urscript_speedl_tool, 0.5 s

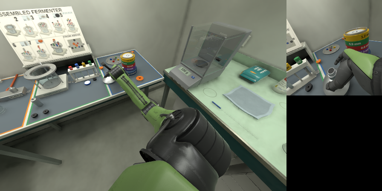R -256 447 609, -72 64 27, 36 0 93, 45, tips 15 5 124, 15 86 125, 6 43 74, -10 40 66. Base. Camera 517, 0 75 66, 100 0 0

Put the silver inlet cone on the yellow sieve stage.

speedl(in_tool([-0.010, 0.001, 0.025, 0.02, 0.00, -0.01]), a=5)
rq_move(153)
set_thumb([-0.002, 0.006, 0.000])
set_index([0.000, -0.002, 0.000])
set_middle([0.000, 0.000, 0.000])
set_ring([0.000, 0.002, -0.001])
set_base([0.000, 0.000, 0.000])
